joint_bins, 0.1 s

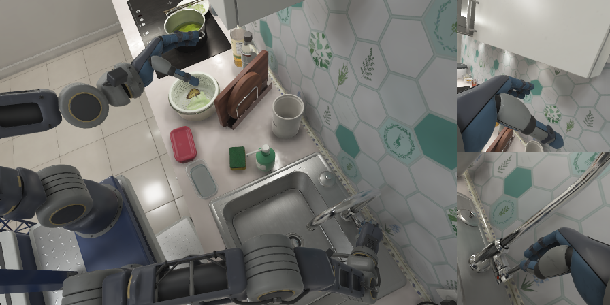R joints 20 78 -16 69 -65 -58 42, 859 -322 984, 41 19 -89, 80 39 45, 4, tips 13 31 104, 18 48 105, 4 47 105, -11 47 102. L joints 4 -20 9 138 40 -22 36, 623 111 1499, 84 -42 -35, -50 -84 -20, 81, tips 13 10 103, 18 -89 104, 3 -89 105, -11 -90 102. Torso joints 756. Camera 517 -273 1866, 13 42 -90, 84 -52 -12

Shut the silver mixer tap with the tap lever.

127 123 125 143 133 121 119 25 128 128 128 128 128 128 128 128 128 128 129 129 108 133 100 134 91 122 147 255 128 128 128 128 128 128 128 128 128 128 128 128 129
